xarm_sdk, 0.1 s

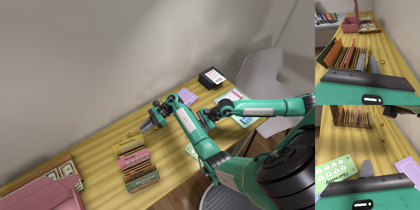R 491 70 74, 33 70 -64, 94 -18 29, 0. L 611 290 135, 11 90 -43, 96 -21 -20, 18. Base. Camera 134 478 983, 52 -31 -80, -59 -81 -6
right.set_servo_cartesian([490.7, 70.4, 73.6, 155.4, -45.6, 97.2])
right.set_gripper_position(0)
left.set_servo_cartesian([611.3, 289.7, 134.9, -155.4, -61.7, 55.6])
left.set_gripper_position(138)
base.move(0.0, 0.0, 0.0)

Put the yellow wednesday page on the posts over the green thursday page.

right.set_servo_cartesian([489.9, 70.4, 73.5, 155.4, -45.6, 97.2])
left.set_servo_cartesian([611.4, 288.0, 114.4, -156.9, -61.0, 57.0])
